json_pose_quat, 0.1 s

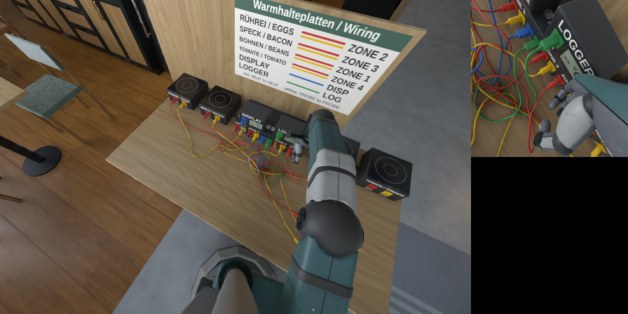R 48 635 906, 5 -57 -82, -7 82 -57, 13, tips 17 27 106, 17 67 107, 6 44 74. Base. Head 108 62. Camera -80 235 1579, -15 45 -88, 95 31 0
{"arm": {"position": [0.048, 0.635, 0.906], "rotation": [0.014, -0.040, 0.954, -0.297], "gripper": 0.013, "thumb": [0.017, 0.027, 0.106], "index": [0.017, 0.067, 0.107], "middle": [0.006, 0.044, 0.074]}, "base": [0.000, 0.000, 0.000], "head": [1.890, 1.082]}

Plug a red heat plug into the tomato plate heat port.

{"arm": {"position": [0.049, 0.629, 0.908], "rotation": [0.060, -0.176, 0.934, -0.304], "middle": [0.006, 0.043, 0.074]}}
